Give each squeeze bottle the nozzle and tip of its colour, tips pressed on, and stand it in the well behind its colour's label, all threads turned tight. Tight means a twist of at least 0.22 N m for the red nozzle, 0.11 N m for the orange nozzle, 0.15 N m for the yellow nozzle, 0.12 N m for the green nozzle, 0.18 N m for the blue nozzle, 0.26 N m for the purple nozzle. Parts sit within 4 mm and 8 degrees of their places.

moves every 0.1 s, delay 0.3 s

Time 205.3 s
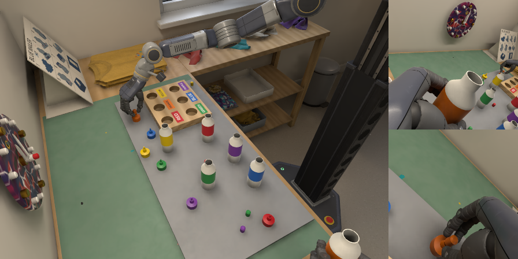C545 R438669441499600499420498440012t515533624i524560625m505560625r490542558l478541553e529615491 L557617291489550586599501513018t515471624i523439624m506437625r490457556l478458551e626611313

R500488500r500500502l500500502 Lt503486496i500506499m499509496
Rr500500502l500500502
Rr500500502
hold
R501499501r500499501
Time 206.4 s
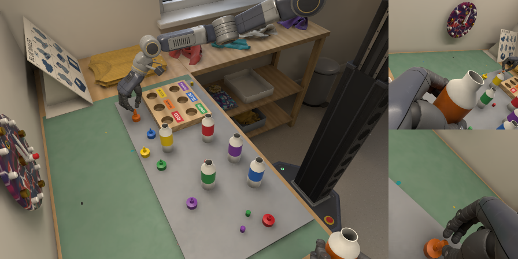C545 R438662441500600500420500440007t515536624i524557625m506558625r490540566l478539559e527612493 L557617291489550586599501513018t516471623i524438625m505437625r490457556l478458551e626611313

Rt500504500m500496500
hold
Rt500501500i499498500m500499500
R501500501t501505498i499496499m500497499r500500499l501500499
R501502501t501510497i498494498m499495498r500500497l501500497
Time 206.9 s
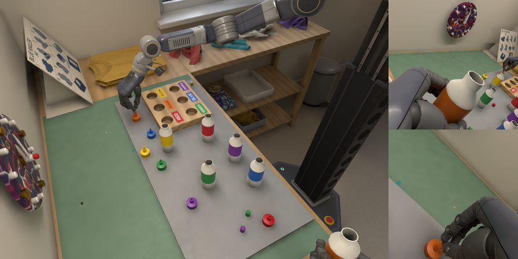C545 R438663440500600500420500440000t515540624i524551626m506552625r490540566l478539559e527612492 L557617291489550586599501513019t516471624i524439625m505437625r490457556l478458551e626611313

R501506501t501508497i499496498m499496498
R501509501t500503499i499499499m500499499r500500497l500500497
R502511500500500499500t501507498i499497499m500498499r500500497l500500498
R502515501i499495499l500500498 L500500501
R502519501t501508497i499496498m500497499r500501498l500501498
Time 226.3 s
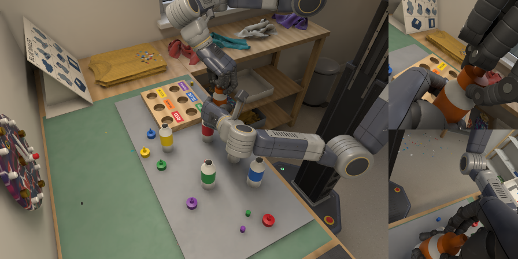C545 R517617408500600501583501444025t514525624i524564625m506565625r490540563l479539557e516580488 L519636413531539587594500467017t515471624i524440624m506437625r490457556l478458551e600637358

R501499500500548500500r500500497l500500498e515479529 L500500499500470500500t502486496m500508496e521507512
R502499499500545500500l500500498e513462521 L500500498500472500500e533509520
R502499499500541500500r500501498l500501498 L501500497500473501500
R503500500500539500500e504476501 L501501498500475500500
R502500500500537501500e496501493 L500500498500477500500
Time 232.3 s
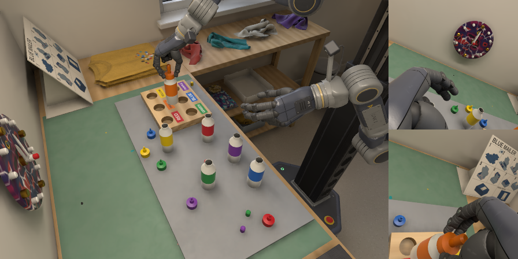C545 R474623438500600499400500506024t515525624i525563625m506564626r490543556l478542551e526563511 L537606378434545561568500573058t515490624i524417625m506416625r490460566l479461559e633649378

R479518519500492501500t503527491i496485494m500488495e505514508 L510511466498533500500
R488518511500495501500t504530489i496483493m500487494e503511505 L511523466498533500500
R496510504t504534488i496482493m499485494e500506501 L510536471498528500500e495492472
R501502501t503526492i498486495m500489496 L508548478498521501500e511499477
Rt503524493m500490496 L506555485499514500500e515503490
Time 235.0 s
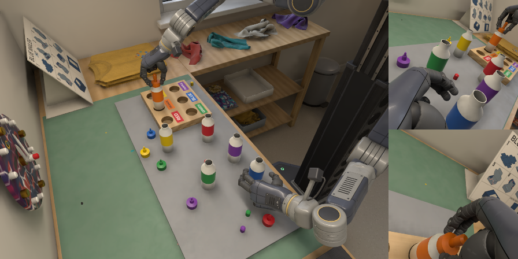C545 R460641450499600502401499489024t515524624i524563625m506564626r490543556l478542551e530576518 L544661360504549587600500495058t515490624i524417625m506416625r490460566l479461559e623647366

R501510500 L501501502500501500500
R501506500
R501502500
hold
hold
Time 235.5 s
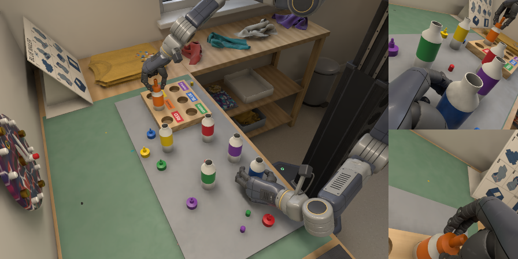C545 R460647450499600502401499489024t515524624i524563625m506564626r490543556l478542551e529578517 L544668368504550587600500495058t515490624i524417625m506416625r490460566l479461559e626649370

hold
Rt502519495i498490497m500493497 L501499501t500495500i500504500m500504500
Rt501506499i499496499m500498499 Li500505500m500505500
Rt500499500i500501500m500501500 L501500502t500495500i500505500m500505500
Rt500498500i500502500m500502500 Lt500496500i500505500m500505500
Rt500497500i500503500m500503500 L501499502499499500500t500496500i500505500m500505500
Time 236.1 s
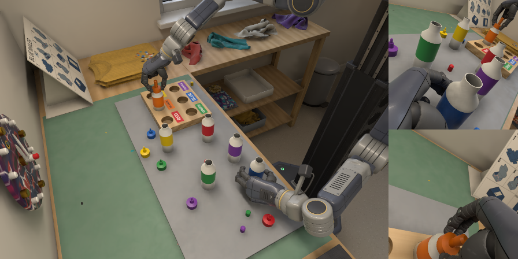C545 R460648450499600502401499489024t515524624i525563625m506564626r490543556l478542551e529579517 L544668368505550587600500495054t515488624i524419625m506418625r490460566l479461559e626649370

Rt500496500i500504500m500504500 Lt500496500i500505500m500505500
Rt500496500i499507500m500507500r500498503l501498503 L502500501t500496500i500505500m500505500
R502496500t500499500r500497504l500499503 L502500501t500496500i500505500m500505500
R501480500t500501500r500499505l500499504 L501500502t500496500i500505500m500505500
R504465498500499500500t500502500r500499503l500499502 Lt500496500i500505500m500505500
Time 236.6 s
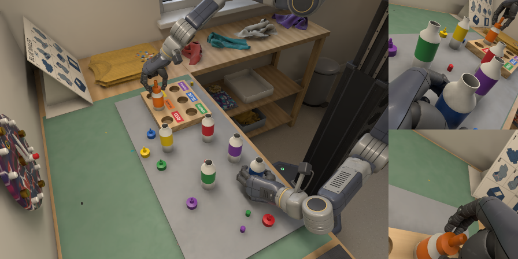C545 R460648450499600502401499489034t515520625i525568625m506568626r490543556l478542551e529579517 L544668369504550586600500496040t515481624i524427625m506426625r490460566l479461559e627649371

R519468486500493500500l500500502e501481501 L502499501t500496500i500505500m500505500
R535479473500487500500r500500502l501498503e502484502 L502499501t500496500i500505500m500505500
R544489466500483500500r500500502e501492501 L501500501t500501500i500505500m500500499
R548497463500481500500r500500502l501499503e498499497 L501500501i500505500
R549499462500481500500r500500502e496500496 Lt500498500i500501500m500502500
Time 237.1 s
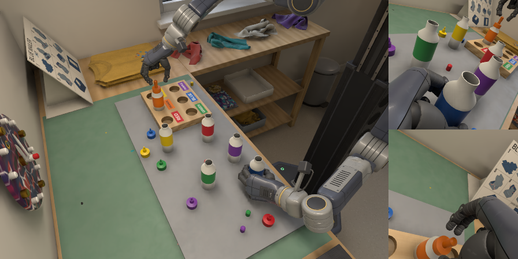C545 R465636446499600502402499482038t515520625i524573625m506573626r490540562l478540556e530573518 L544668369504550586600500496028t516476624i524435625m506433626r490460566l479461559e627648371

R549500462500481499500r500500502e493502492 L501500501t500490498i499502499m500506499r500500499
R549501462500481499500r500500502e490502487 Lt501483496i499504498m500508498r500500497l500500497
R549501462499481499500e489503485 Lt501486497
R550501462499480499500e487502480 Lr500500497
R550502462500480500500e485504477 Lt500490498m500507497r500500497l501499498
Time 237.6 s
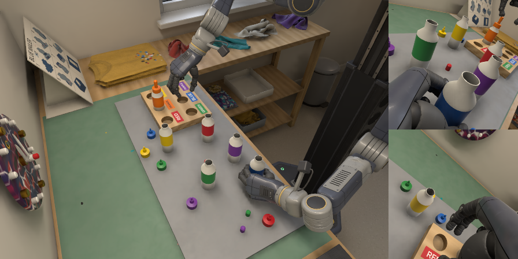C545 R491634426498600502414500448038t515520625i524573625m506573626r490540565l479539559e529571517 L544668370504550586600500496024t516475624i523438625m506435626r490460565l479461559e628649371

R549504463500481500500e484506471 L501497499l501499498e500502499
R548505463500482499500e484507467 L501492499r500500497l501499498e499499498
R548507463499481499500e485508462 L498481495500501501500l500500498
R549512463499481499500e486511460 L495471490500503500500r500499497l500500498
R547518464500482500500 L491461482500506500500
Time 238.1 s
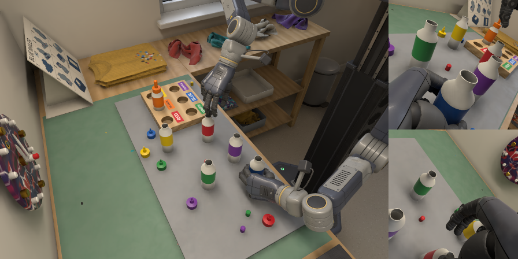C545 R518636405498600501439500420038t515520625i524573625m506573626r490540566l479539559e521573504 L544667370504550586600500496020t516472624i523439624m507436625r490460561l479460555e628649371

R544524466500483500500 L487456476500509500500r500499498l500499498
R537534471499485499500 L485454473500509500500
R529543478499489499500e502530470 L486454474500509500500r500499499
R518542489500494500500 L486454475500510500500
R508534497 L486455475500509501500t501492498r499499499e471465461
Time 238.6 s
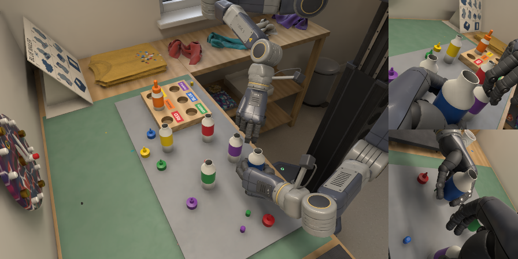C545 R544646385499600500470500405038t515520625i524573625m506573626r490540566l479539559e515580481 L539648361513551585599500485019t515472624i523439624m507436625r490459557l478459552e617646361

R502520500499499500500 L488463480500507500500e482468462
L492473485500505500500e490474470
L497486492e495485484
Le498495495
hold
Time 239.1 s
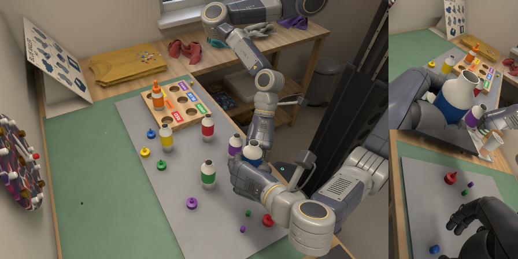C545 R550664380500600500479500402038t515520625i524573625m506573626r490540566l479539559e516593472 L532626347526550582595500470019t515472623i523439624m507436625r490458556l478458551e601629341

hold
hold
L501499501
R500500501
hold
R500500502
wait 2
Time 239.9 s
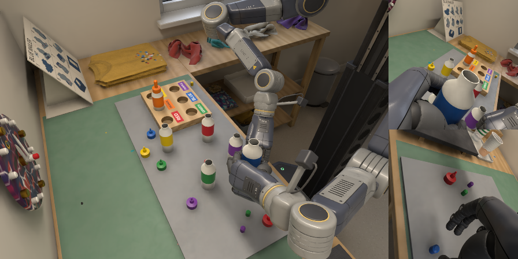C545 R550664380500600500479500402038t515520625i524573625m506573626r490540566l479539559e516594472 L531624346527550582595500469019t515472623i523439624m507436625r490458556l478458551e600626338

hold
R502508501t500506500i500495500m500494500
R502517501
R502519501500501500500t500505500i500495500m500494500
R501517501i500499500m500498500
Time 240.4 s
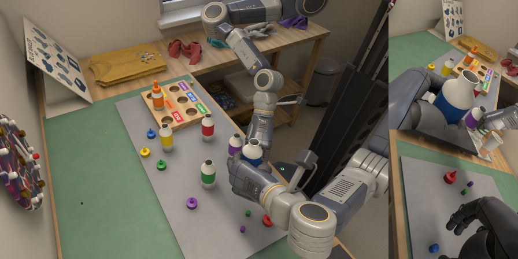C545 R550664380499600500479500402037t515521625i524573625m506573626r490540566l479539559e516594472 L532624346527550582595500469019t515472623i523439624m507436625r490458556l478458551e600626338

R501514501t500506499i500497500m500497499r500500499l500500499
R501511501t500501500i500499500r499500500l500501500
R501506501t500505499i500496499m500496499r500500499l500500499
Rt500499500i500499500m500501500r500500501l500500501
R501500501
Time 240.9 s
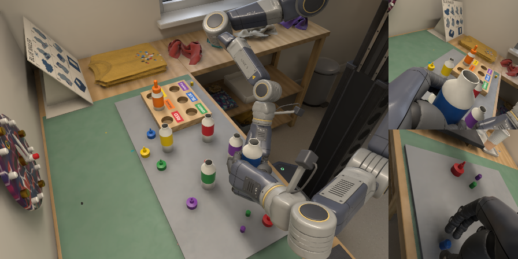C545 R550674381500600500478500403022t515529624i524566626m506565625r490540566l479539559e519601473 L532624346527550582595500469019t515472623i523439624m507436625r490458556l478458551e600626338

R501500501m500502501e498496498
Re498496498
hold
Rt500503500i500495500m500496500
Rt500504500m500494500
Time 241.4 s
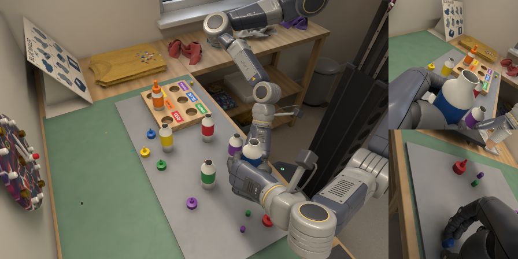C545 R550675381500600500478500403022t515528624i524565625m506566625r490540566l478539560e519601473 L532624346527550582595500469019t515472623i523439624m507436625r490458556l478458551e600626338

Ri500494500m500494500
Rt500504501i500494500m500494500
Ri500494500m500494500
Rt500504500i500494500m500494500
Rt500502499i500495499m500498499
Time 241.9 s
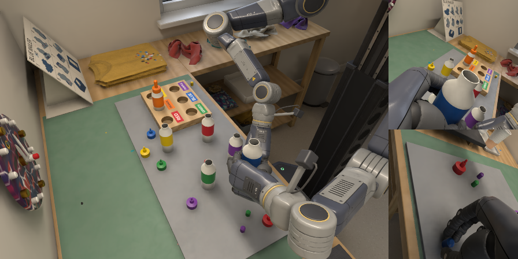C545 R550675381500600500478500403013t515532624i524559626m506560626r490540566l478539560e519601472 L532624346527550582595500469019t515472623i523439624m507436625r490458556l478458551e600626338

Rt500507498i499498499m500498498r500500499l501500499
Rt501512496i498497498m500496497r500500497l501500497
Rt501513496
R501496501t501509497r500500497l501500497 Lm499507498r500499500
R500481501i499495498r500500497l501500497
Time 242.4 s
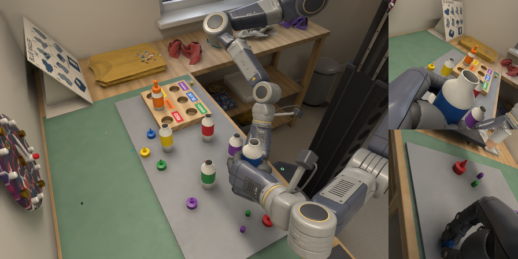C545 R550675381500600500478500403007t515533625i524554626m507556625r490540566l479539559e519601472 L532624346527550582595500469019t515472623i523439624m507436625r490458556l478458551e600626338

R498463501r500500497
R493449504r500500497l500500498e489460506
R487442507500499500500e490450511
R477444510500498500500t501509498r500501497l500501498e494447521
R467451514500498499500t501511497m499495498
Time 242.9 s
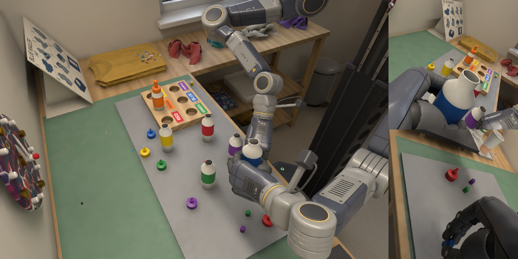C545 R549664381500600500478500403006t515534624i524555625m507556625r490540561l479539555e517596473 L532624346527550582595500469019t516472623i523439624m506437625r490457556l478458551e600626338

R457461518500497499500t501512497m499494498l500501498
R449473521500497500500i499494498r500501498
R444484523500497500500t501510497i499495498m500495498l500501499
R443493524500497500500t501509498r499501499
R442501524500497500500t501509497r499502499l500501499
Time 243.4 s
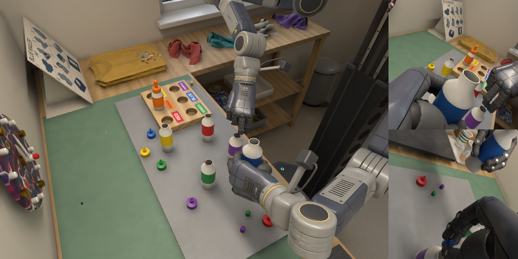C545 R531637388500600500482500402006t515535624i524555625m506556626r490541558l479540552e515570486 L532624346527550582595500469019t516472623i523439624m506437625r490457556l478458551e600626338

R442507523500496500500t501511496
R443510523500496500500t501512496i499495498m499494497e502524505
R444512523500496500500
R445514523500496501500
R445517523501497501500 L501499500500501500500
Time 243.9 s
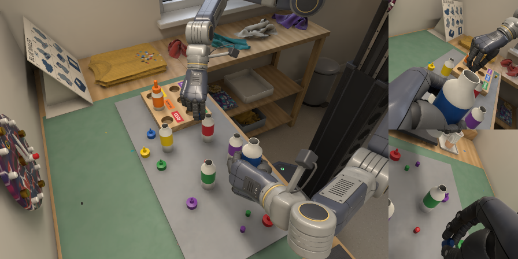C545 R498637401501600500487500401006t515535624i524555625m506556626r490543556l478542551e520575501 L531624346527551582595500469019t516472623i523439624m506437625r490457556l478458551e600626338

R445520522501497501500e494517477
R448524520500497501500e492514470
R458530517500498501500
R469534514500498501500
R484530509501499501500
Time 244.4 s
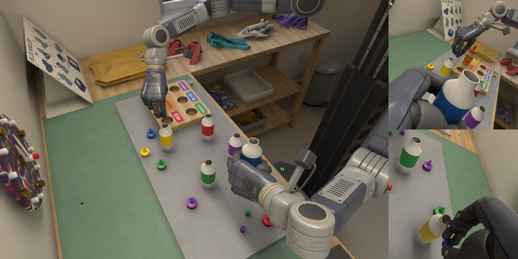C545 R467646413501600500493500400005t515535624i524555625m506556625r490543556l478542551e519587496 L531624346527550582595500468019t516472623i523439624m506437625r490457556l478458551e600626337

R496522504
R500511501
hold
hold
hold
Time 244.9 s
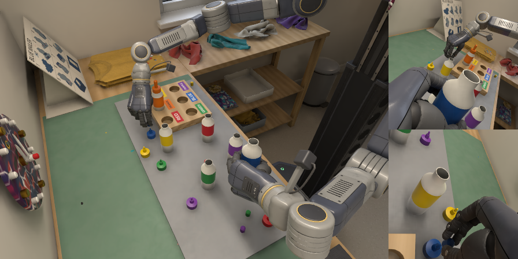C545 R455662418501600500496500400005t515535624i524555625m506556625r490543556l478542551e518595483 L531624346528550582595500468019t516472623i523439624m506437625r490457556l478458551e600626337

hold
hold
R502498500
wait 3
R503501500500500501500
R504503500500500502500
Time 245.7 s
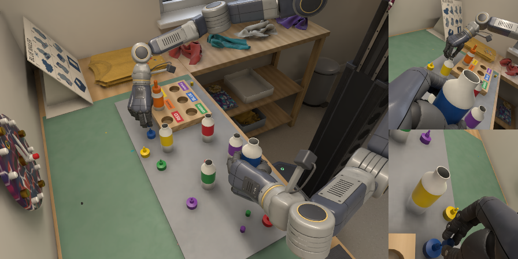C545 R455661418500600500495500400005t515535624i524555625m506556625r490543556l478542551e518595483 L531624346527550582595500468019t516472623i523439624m506437625r490457556l478458551e600626337

R504505500500500502500
R503506500t500511496
R501505500
R501504500
R501504500
R501504501
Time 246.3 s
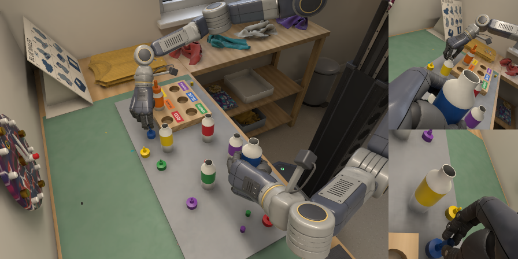C545 R456664417498600500496500400005t515535624i524555625m506556625r490543556l478542551e518597485 L531624346527550582595500468019t516472623i523439624m506437625r490457556l478458551e600626337

R502504501 Lt500493499i500502500m500506497
R502505500
hold
hold
R502503501
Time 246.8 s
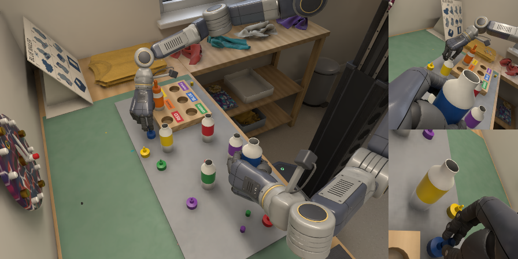C545 R456666418498600500495500400005t515536624i524554625m506556625r490543556l478542551e519598483 L532624346527550582595500468019t516472623i523439625m506437625r490457556l478458551e600626337

hold
Rt500513496i498494498m500494497
R502504501t500520493i498490496m500490495l500500501
R502506500t501521492
R502507500
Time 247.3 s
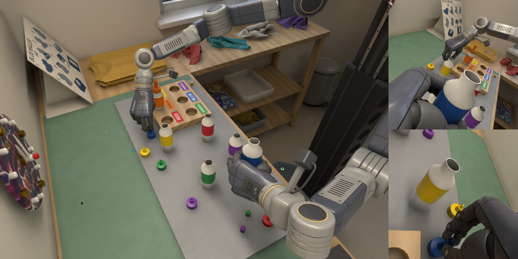C545 R456666417498600500495500400004t515536624i524554625m506555625r490543556l478542551e519598483 L531624346527550582595500468019t515472624i524439625m506437625r490457556l478458551e600626337

R502507501l501500500
R502508501
R502509501
R502510501
R503510501
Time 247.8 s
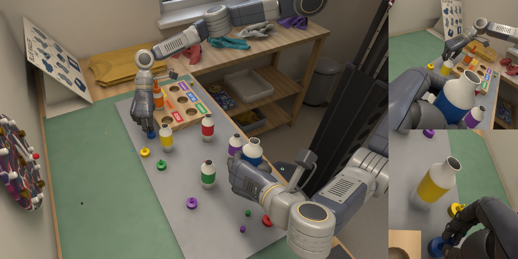C545 R456667417498600500495500400003t515536624i525553624m506555624r490543556l478542551e519599482 L532624346527550582595500468019t515472624i524439625m506437625r490457556l478458551e600626337

hold
hold
R502505501
R502502501
Rt503521492i497491497
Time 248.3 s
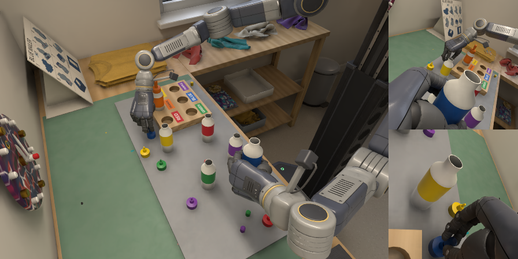C545 R456668417497600500495500400002t514536624i524553624m506554624r490543556l478542551e519599482 L532624346527550582595500468019t515472624i524439625m506437625r490457556l478458551e599625337

hold
R503502501
hold
hold
Rt503516495i498493497m500493497
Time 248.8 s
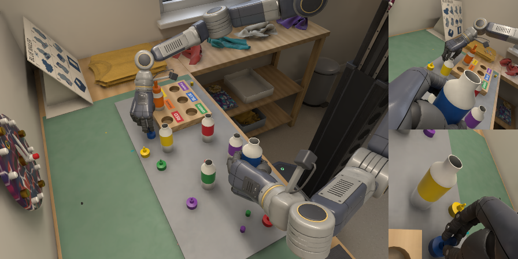C545 R456668417498600500495500400003t514536624i524553625m506555624r490543556l478542551e519599482 L531624346527550582595500468019t515472624i524439625m506437625r490457556l478458551e599626337

Rt501506498i499497499m500498499
Rt500499500i500501500m500501500
Rt500498500i500502500m500502500
R502503501t500497500i500504500m500503500
Rm500503500
hold
Rt500501500i500504500m500502500r500498502l500499502
